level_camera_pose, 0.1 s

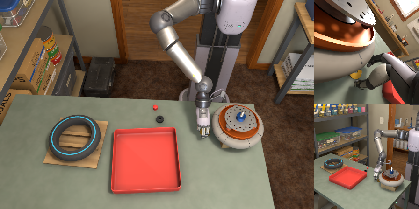R 195 952 552, 4 100 0, -5 0 -100, 53, tips 12 6 105, 20 72 106, 5 72 105, -8 34 56. Base. Camera 984, 0 81 58, 100 0 0
R549738388504600500495500400053t500500500i500500500m500500500r500500500 B500500500

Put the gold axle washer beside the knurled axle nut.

R551742388504600500495500400053
